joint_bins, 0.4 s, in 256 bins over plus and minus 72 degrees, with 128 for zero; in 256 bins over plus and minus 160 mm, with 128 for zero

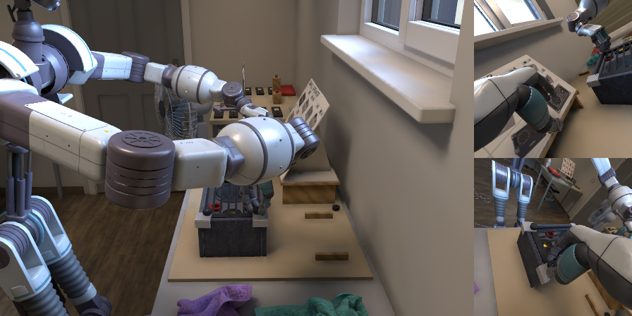R joints 90 36 -90 85 120 -81 -89, 635 -87 1008, -2 1 -100, -68 73 2, 13, tips 21 42 153, 34 76 155, 8 75 154. L joints 59 74 -62 99 134 -27 -65, 681 355 1034, 32 -35 -88, -58 67 -47, 58, tips 22 -18 153, 34 -97 155, 9 -97 155. Torso joints 551. Base. Camera 607 -1193 1588, -2 93 -37, 100 1 -3

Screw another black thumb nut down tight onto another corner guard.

131 145 121 153 106 177 201 0 128 128 128 128 128 128 128 127 128 128 128 128 128 128 128 128 125 128 128 128 128 128 128 128 128 128 127 128 128 128
